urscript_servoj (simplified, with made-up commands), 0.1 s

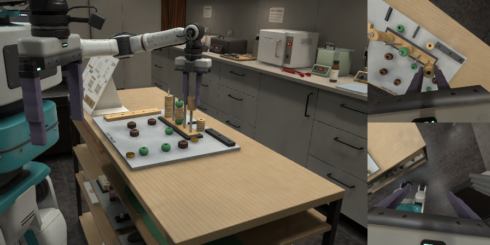R joints 129 52 -97 123 -56 97 -108, 318 -195 274, 0 0 -100, 0 -100 0, 128. L joints 81 68 -67 83 -95 104 -89, 469 476 153, 0 0 -100, 98 -21 0, 34. Torso joints 389. Base. Camera 655 -749 493, -16 93 -32, 98 18 3
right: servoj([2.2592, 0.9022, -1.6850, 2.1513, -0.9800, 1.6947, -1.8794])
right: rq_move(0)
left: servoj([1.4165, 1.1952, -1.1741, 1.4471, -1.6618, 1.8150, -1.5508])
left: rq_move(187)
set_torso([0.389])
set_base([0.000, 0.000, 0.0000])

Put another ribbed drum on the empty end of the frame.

left: servoj([1.3344, 1.2118, -1.1934, 1.4678, -1.6718, 1.7143, -1.5472])
left: rq_move(207)
set_base([0.000, 0.000, 0.0004])
